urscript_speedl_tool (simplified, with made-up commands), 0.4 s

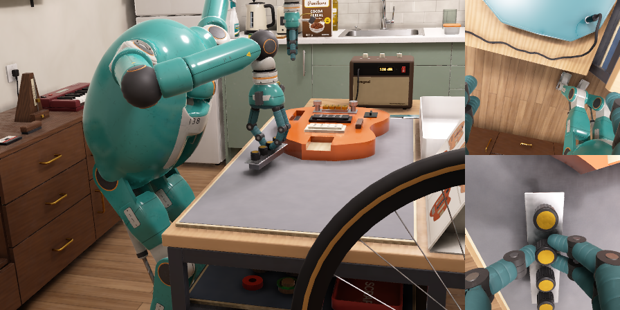R 72 395 1395, 3 100 -2, 87 -4 -49, 10, tips 0 -13 145, 12 13 146, -12 15 146. L 204 280 2151, 0 100 0, -8 0 -100, 126, tips 0 75 145, 12 -74 147, -12 -74 147. Base. Camera 1324, -1 29 96, 100 4 0

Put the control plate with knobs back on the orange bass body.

right: speedl(in_tool([0.015, 0.000, -0.063, 0.00, 0.00, 0.00]), a=5)
right: rq_move(255)
right: set_thumb([0.000, 0.000, 0.000])
right: set_index([0.000, 0.000, 0.000])
right: set_middle([0.000, 0.000, 0.000])
left: speedl(in_tool([0.000, 0.000, 0.000, 0.00, 0.00, 0.00]), a=5)
left: rq_move(0)
left: set_thumb([0.000, 0.000, 0.000])
left: set_index([0.000, 0.000, 0.000])
left: set_middle([0.000, 0.000, 0.000])
set_base([0.000, 0.000, 0.000])
